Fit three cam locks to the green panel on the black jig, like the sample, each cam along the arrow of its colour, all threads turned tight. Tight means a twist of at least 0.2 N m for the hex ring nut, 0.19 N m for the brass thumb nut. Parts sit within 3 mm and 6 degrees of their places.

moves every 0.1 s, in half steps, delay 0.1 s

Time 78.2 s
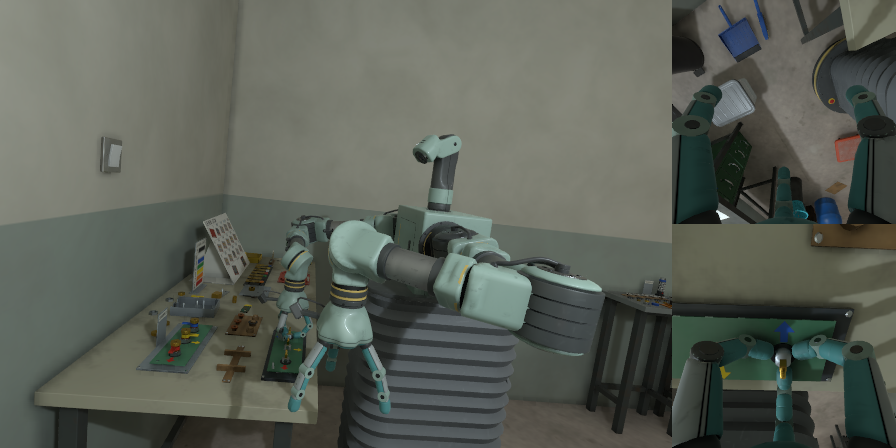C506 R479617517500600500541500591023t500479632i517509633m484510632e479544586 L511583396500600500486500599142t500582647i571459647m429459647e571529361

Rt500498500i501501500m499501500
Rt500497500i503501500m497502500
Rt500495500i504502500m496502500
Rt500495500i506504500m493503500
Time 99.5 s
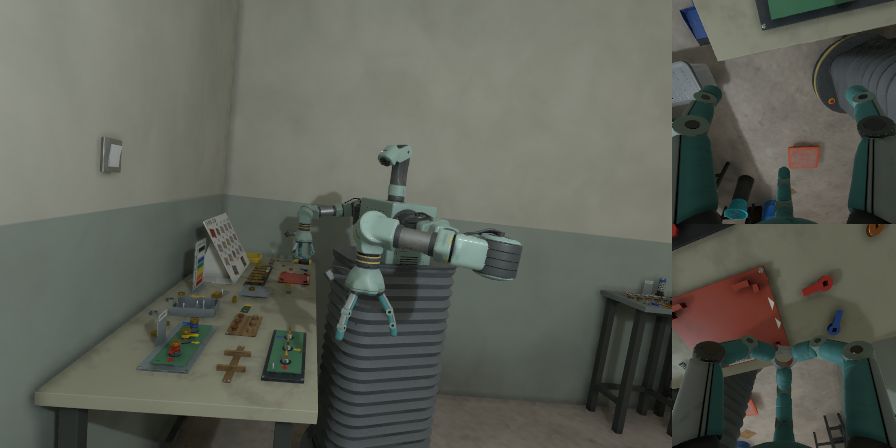C506 R467600718500600501562499579021t500481632i516509632m484509632e534528733 L525583469500600500461500592142t500582647i571459647m429459647e592529450

R487498356498386500500e417496489
R487498356498386500500e403504485
R487498356498386500500
R489498356498388500500
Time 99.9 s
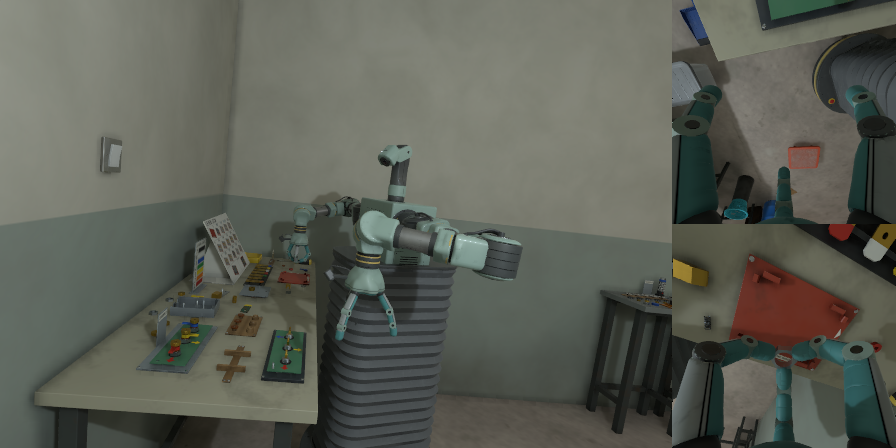C506 R463600692500600500496500600021t500481632i516509632m484509632e520528732 L525583469500600500461500592142t500582647i571459647m429459647e592529450

R489498356500388500500
R487496356500388500500
R487496356500386500500
R487498356498386500500e360518414
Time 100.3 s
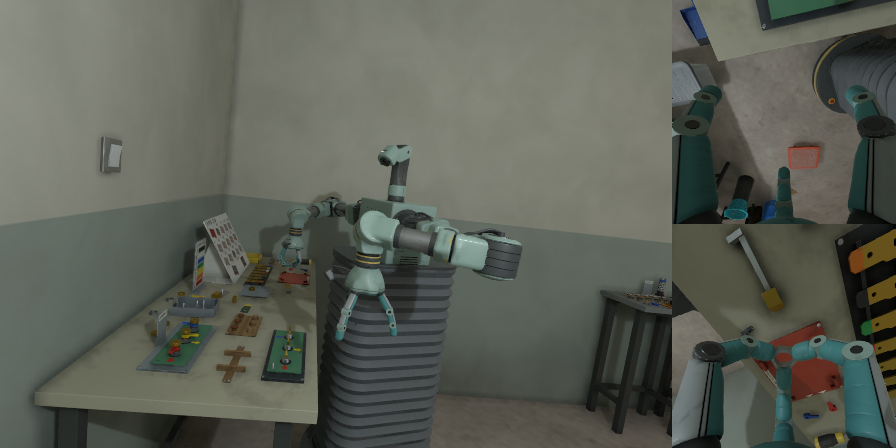C506 R461600666500600501432500574021t500481632i516509632m484509632e498531725 L525583469500600500461500592142t500582647i571459647m429459647e592529450

R487498356498386500500e364514401
R487496358498386500500e370506385
R487496358498388500500e379502374
R489498360498390500500
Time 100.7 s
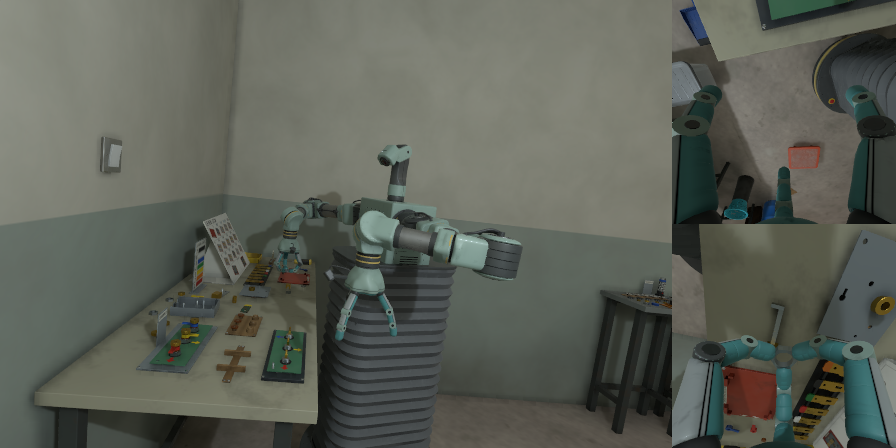C506 R457600637500600500400500503021t500481632i516509632m484509632e468533703 L525583469500600500461500592142t500582647i571459647m429459647e593529450

R490498366500394500500
R490498384500408500500
R492496405500426500500
R495496433498452500500
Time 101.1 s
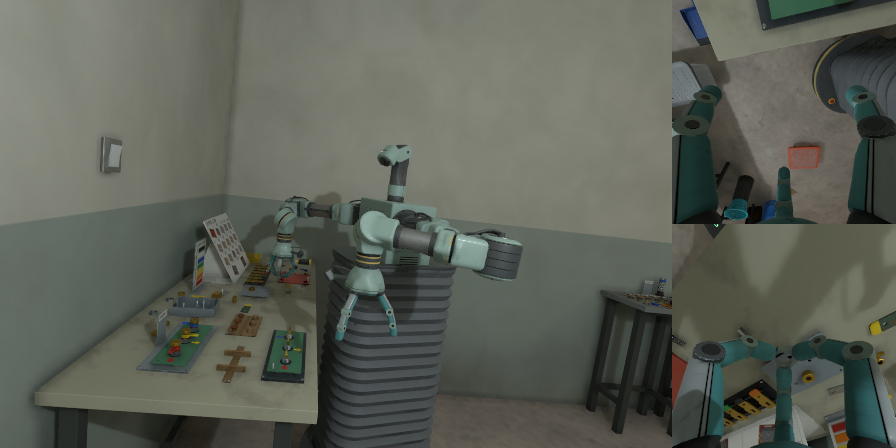C506 R455600616500600501414501449021t500481632i516509632m484509632e455532686 L525583469500600500461500592142t500582647i571459647m429459647e593529450

R499498456498472500500
R498498480498488500500
hold
Rm505496497
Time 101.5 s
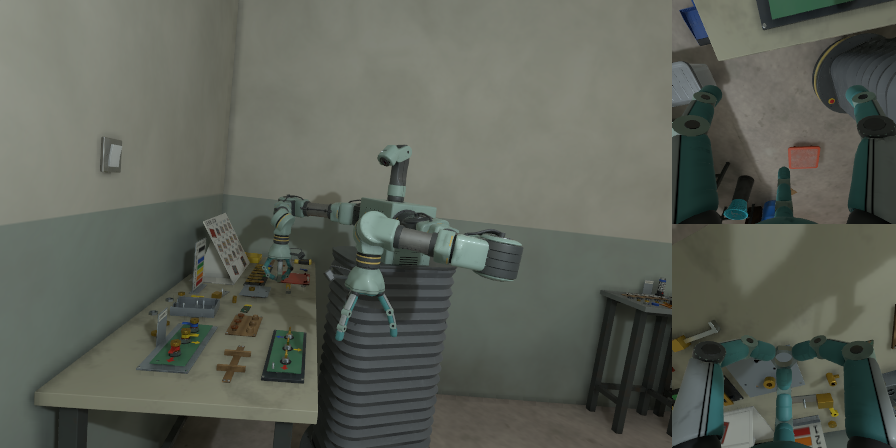C506 R454599606500600500428501430021t500481632i516509632m484509632e450531676 L525583469500600500461499592142t500582647i571459647m429459647e593529450

hold
R502498502
hold
hold
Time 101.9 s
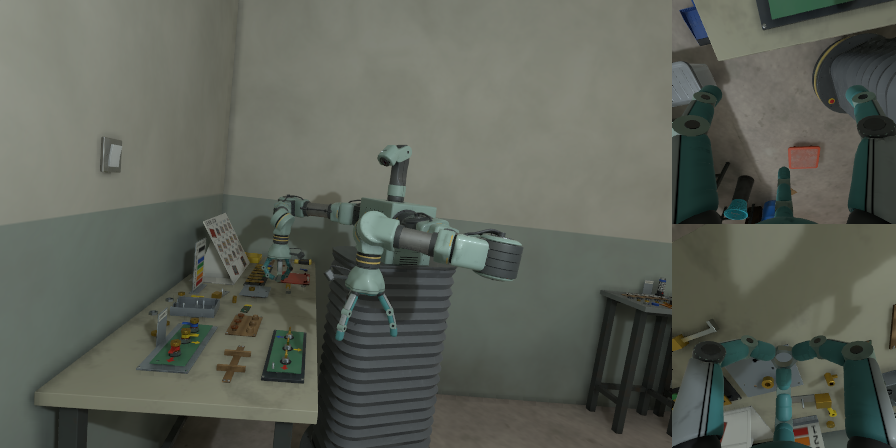C506 R454599606501600500428500430021t500481632i516509632m484509632e450531676 L525583469500600500461499592142t500582647i571459647m429459647e593529450

R502498504
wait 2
B500500504
B499502515
B498504532
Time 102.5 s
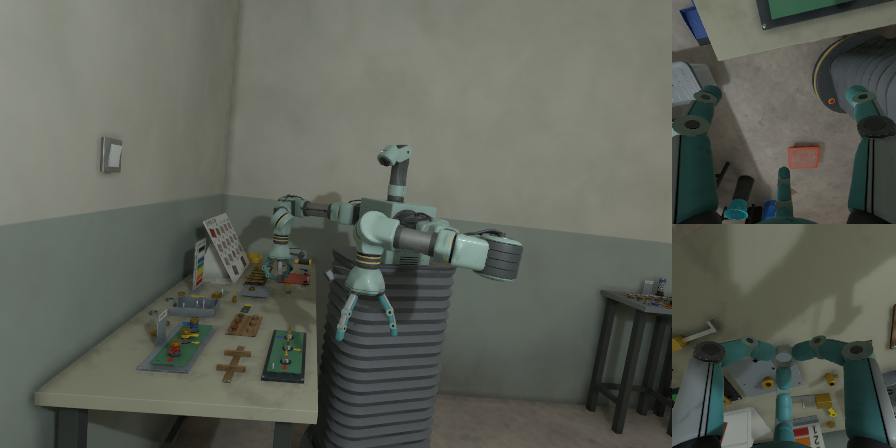C506 R454599606501600500429500430021t500481632i516509632m484509632e449531674 L526583469500600500460500592142t500582647i571459647m429459647e595529450

R502498500 B497506549
B496507562
B495508570
B495509573
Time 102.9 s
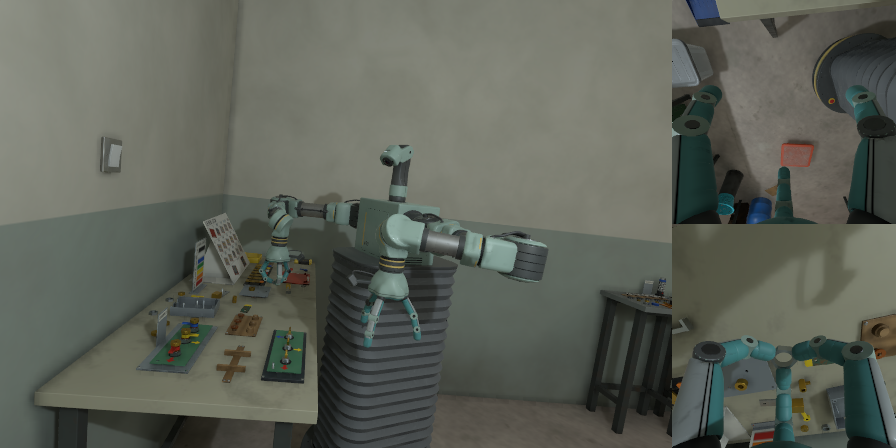C506 R455600591501600500438500422021t500481632i516509632m484509632e443531660 L542583464500600500450500586142t500582647i571459647m429459647e612529453

B496508571
B496507565
B496506554
B497505540
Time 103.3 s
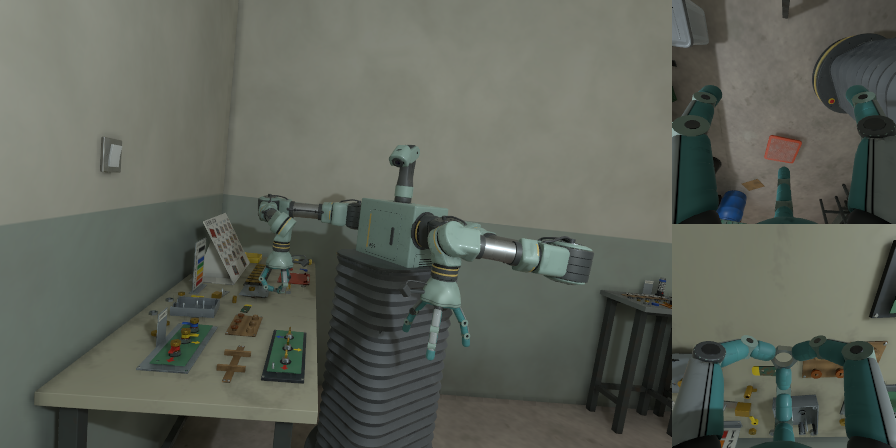C506 R460599568500600500454500411021t500481632i516509632m484509632e435531633 L571583460499600500434499575142t500582647i571459647m429459647e641529464

B499503523
R500498504 B500501512
B502500516
B504500531
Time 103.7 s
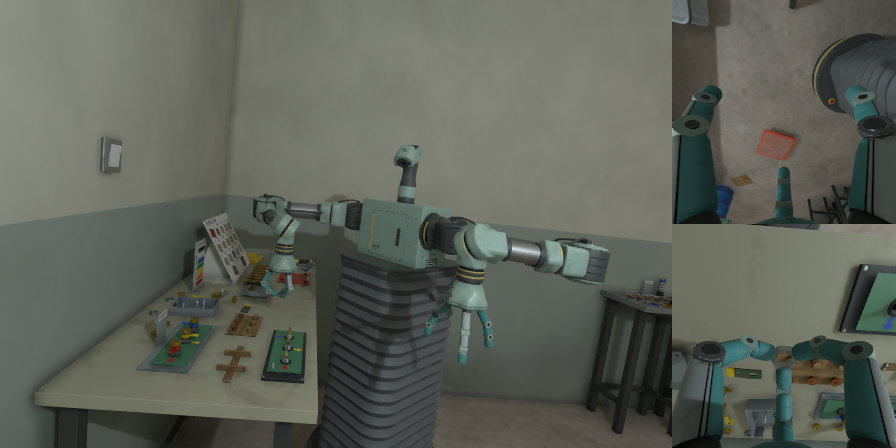C506 R464599559500600500462500408021t500481632i516509632m484509632e433531621 L583583460499600500428499569142t500582647i571459647m429459647e653529469

B506500549
B507500562
B508500571
B508500573
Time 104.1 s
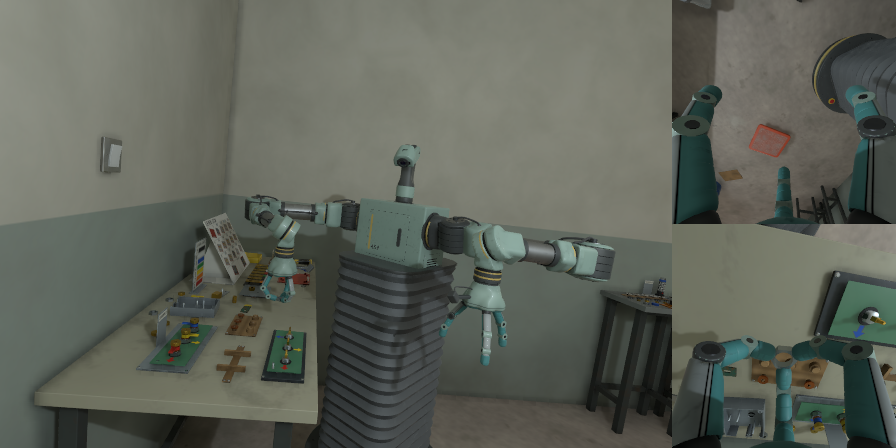C506 R467600545501600500473500404021t500481632i516509632m484509632e429531604 L597583461500600500420500560142t500582647i571459647m429459647e665529479

B508500570
B507500563
B505500552
B503501536
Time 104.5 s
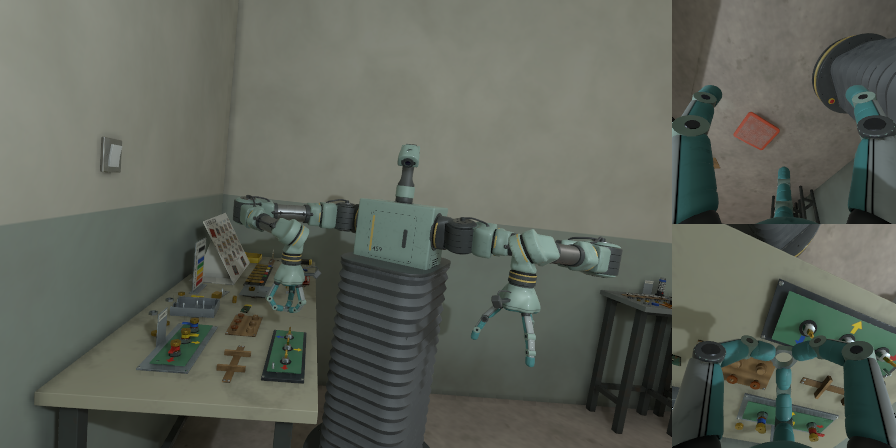C506 R475600524500600500492500400021t500481632i516509632m484509632e426531574 L619583467500600500410499543142t500582647i571459647m429459647e683529498

B502501518
hold
hold
hold
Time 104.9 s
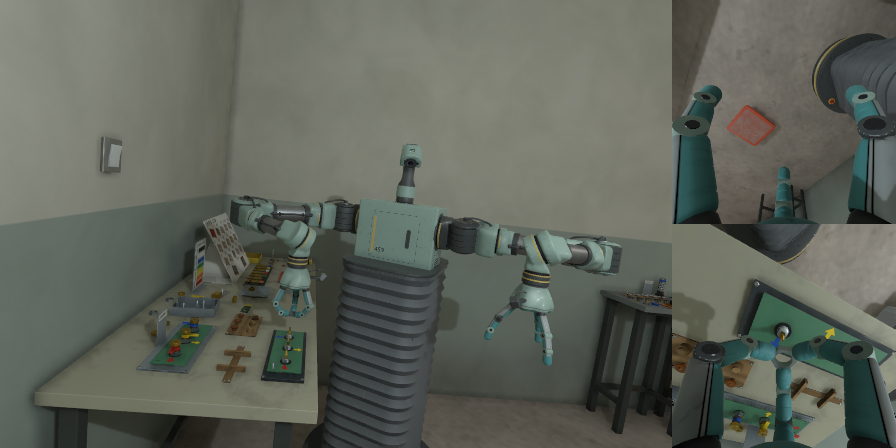C506 R480599517500600500499501400021t500481632i516509632m484509632e427531563 L627583470499600500407499537142t500582647i571459647m429459647e688528505

hold
hold
hold
R500512502500496500500
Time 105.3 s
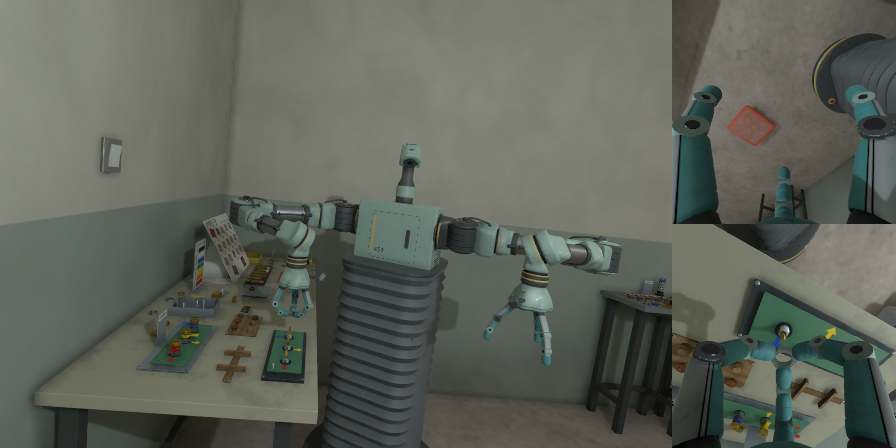C506 R479600517500600500499500400021t500481632i516509632m484509632e427531564 L627583470500600500407499537142t500582647i571459647m429459647e688529505

R498526504500494500500
R498536504500492500500
R498532504498494500500
R498520504
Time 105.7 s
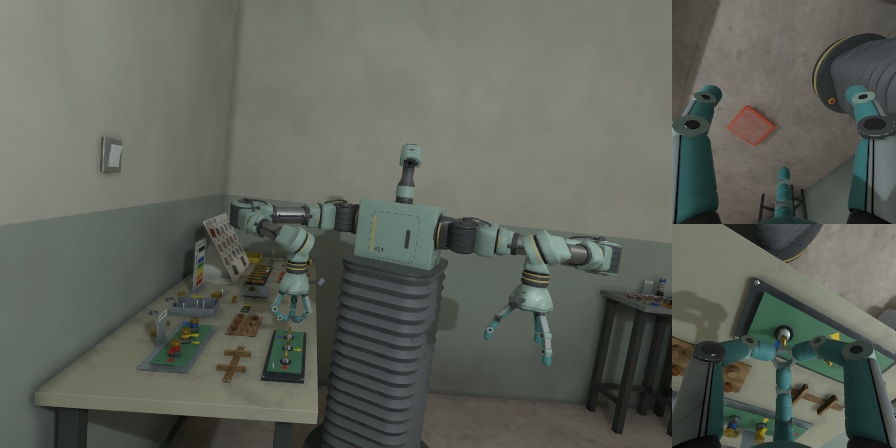C506 R479604517500600501502501400021t500481632i516509632m484509632e427533563 L627583470500600500407499537142t500582647i571459647m429459647e688529505

R498508504498498500500
hold
hold
hold
R500516502
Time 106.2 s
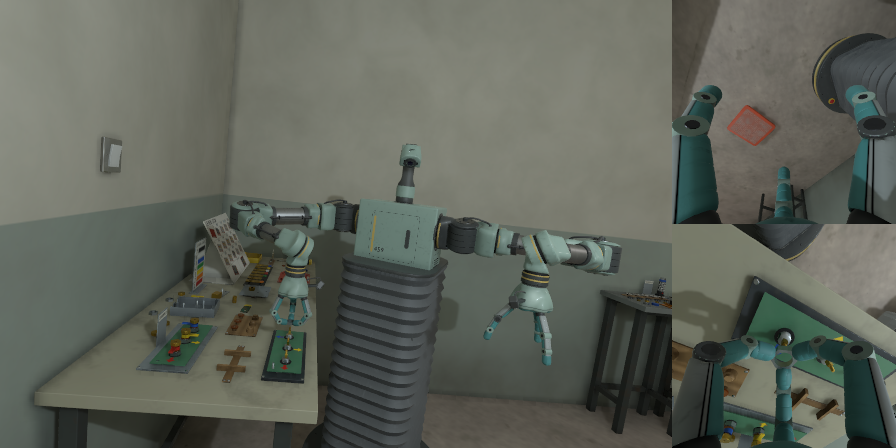C506 R479606517500600500504500400021t500481632i516509632m484509632e427535564 L627583470500600500407499537142t500582647i571459647m429459647e688529505

R502532500
R502542502
R500538502
R500530502
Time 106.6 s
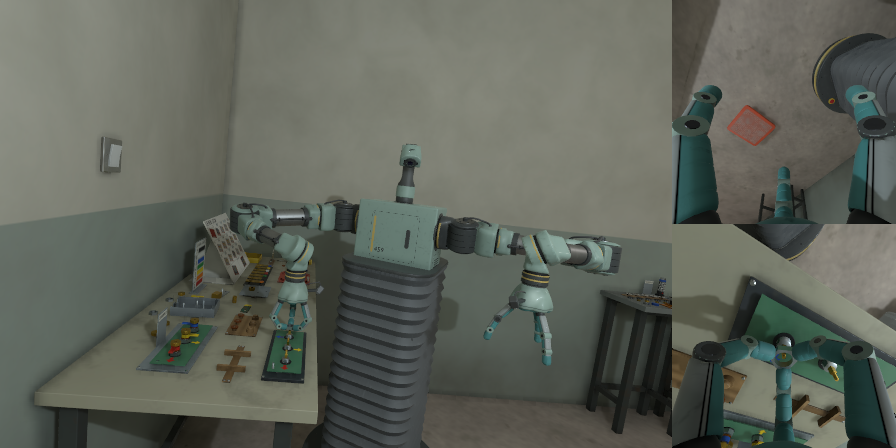C506 R479611517500600500504500400021t500481632i516509632m484509632e428538563 L627583470500600500407500537142t500582647i571459647m429459647e688529505

R500522502
R500512502
hold
hold
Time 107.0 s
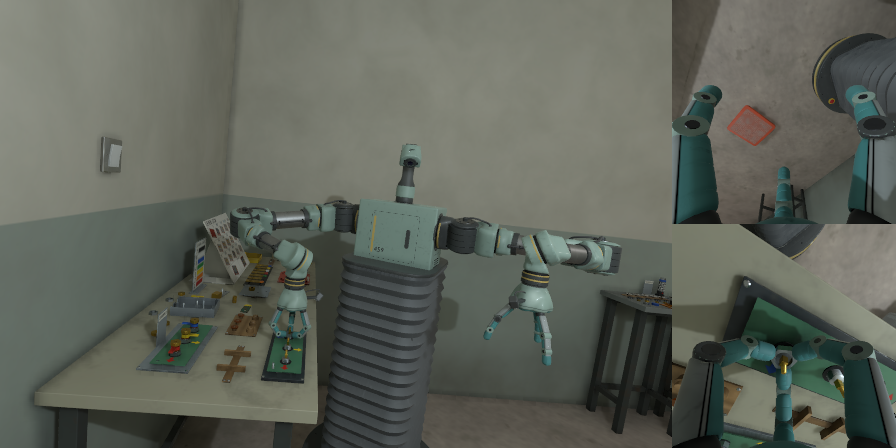C506 R479616517500600500504500400021t500481632i516509632m484509632e428540563 L627583470500600500407499537142t500582647i571459647m429459647e688529505

hold
R500498502500550500500
R500500502500598500500
R500500504500636500500
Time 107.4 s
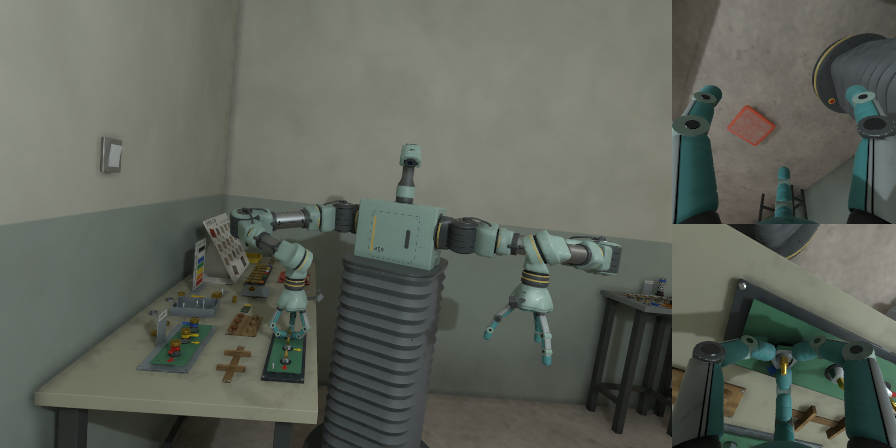C506 R479616517500600500489500401021t500481632i516509632m484509632e428541563 L627583470500600500407499537142t500582647i571459647m429459647e688529505

R500498504500644500500
R500498504500646500500e505548513
R500500504500646500500
R500500504500646500500
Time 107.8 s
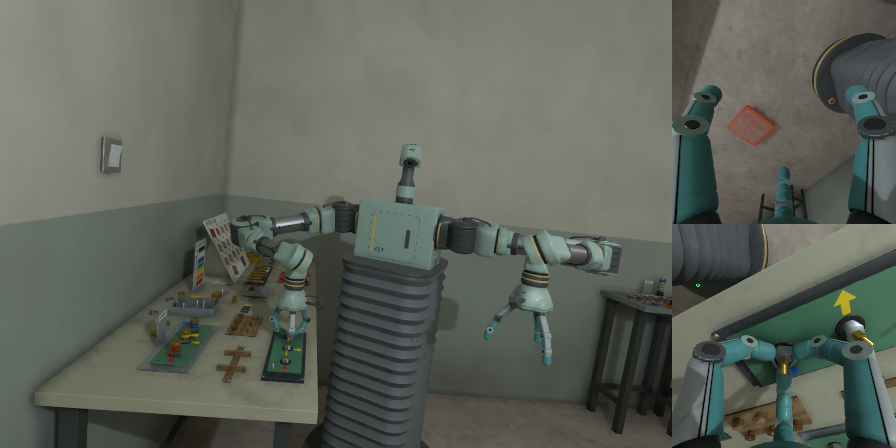C506 R479616517500600500417500445021t500481632i516509632m484509632e428548565 L627583470500600500407500537142t500582647i571459647m429459647e688529505

R500498504500646500500
R502498504500646500500
R502500504500646502500e513548507
R502500502500644502500
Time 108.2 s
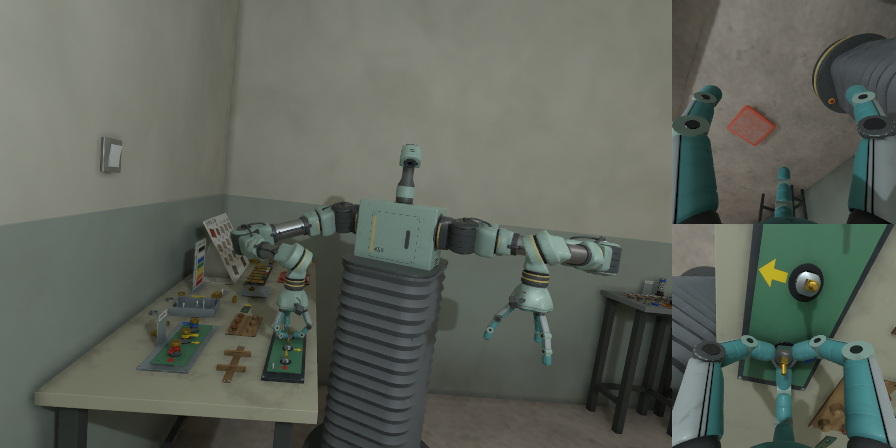C506 R479616517500600500405500530021t500481632i516509632m485509632e429556568 L627583470500600500407499537142t500582647i571459647m429459647e688529505

R502500502500644500500
R502500502500644500500
R502500502500646500500e521552508
R500500502500646502500
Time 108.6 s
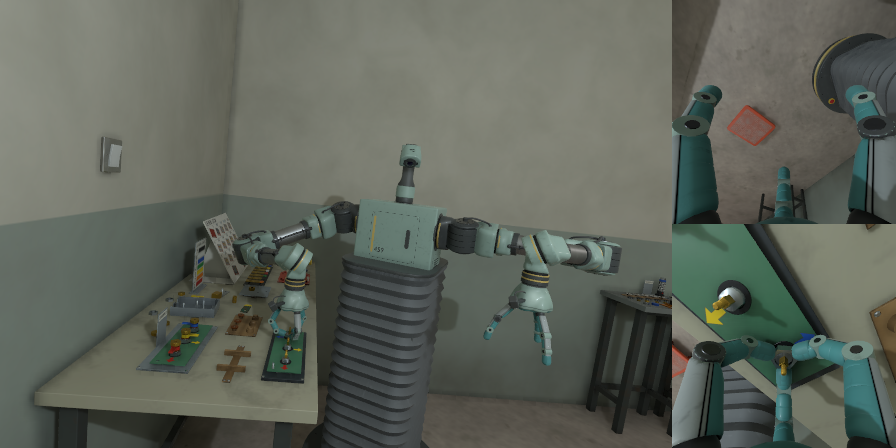C506 R479616517500600500464500593021t500481632i516509632m485509632e432564569 L627583470500600500407500537142t500582647i571459647m429459647e688529505

R500500502500646502500
R500500502500646502500
R500498502500646500500
R500500502500644500500
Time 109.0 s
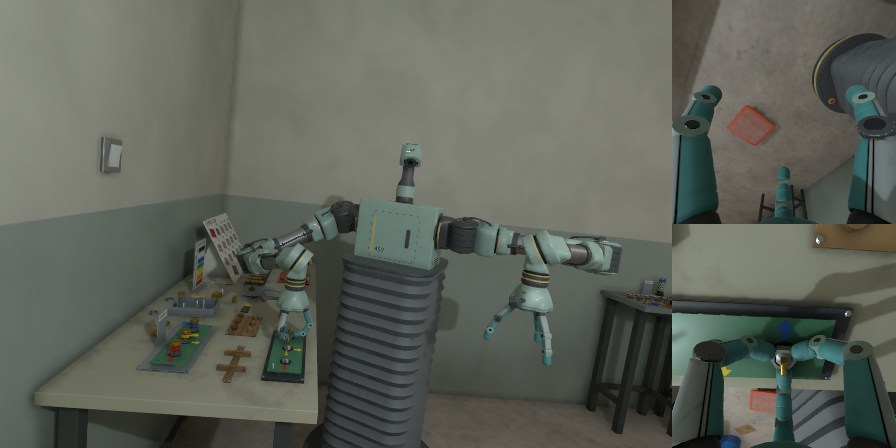C506 R479616517500600500550500586021t500481632i516508632m485509632e436572570 L627583470500600500407499537142t500582647i571459647m429459647e688528505

R500500502500644500500
R500500502500644500500
R500498502500646500500
R498500502500646500500
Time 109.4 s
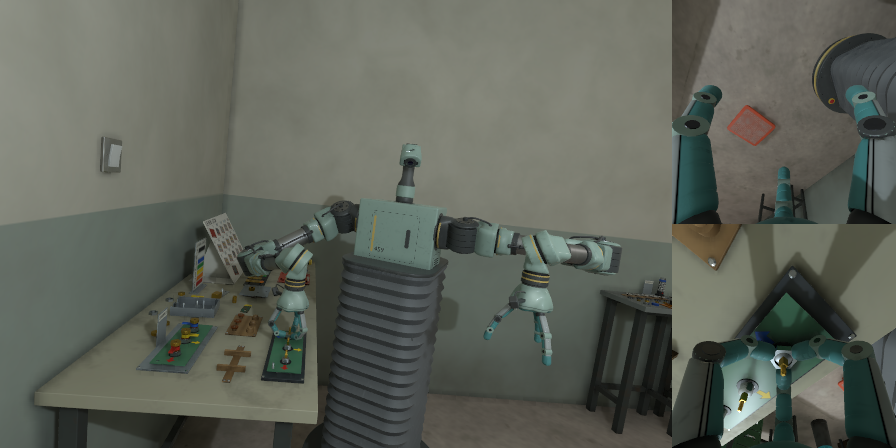C506 R479616517500600500599500516021t500481632i516508632m485509632e437573571 L627583470500600500407499537142t500582647i571459647m429459647e688528505

R498500502500646502500
R498500502500646502500
R498498502500638500500
R500498502498596500500
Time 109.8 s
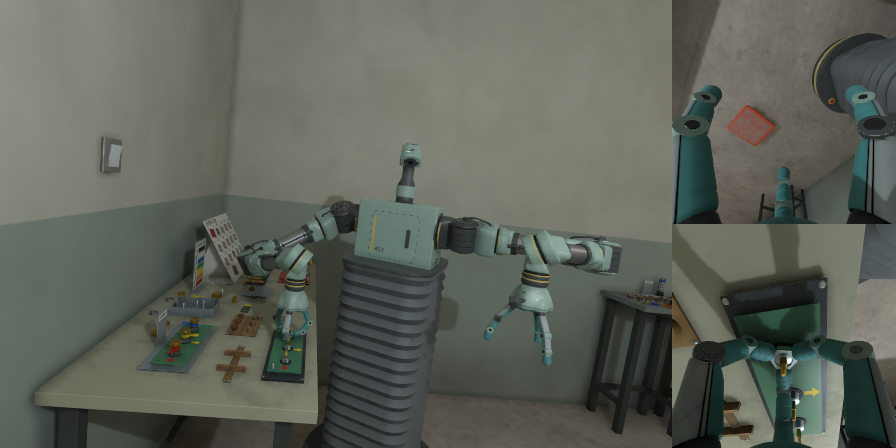C506 R479616517500600500574500433020t500481632i516508632m484509632e437573570 L627583470500600500407499537142t500582647i571459647m429459647e688528505

R500498502498548500500
hold
R500500502500502500500
hold
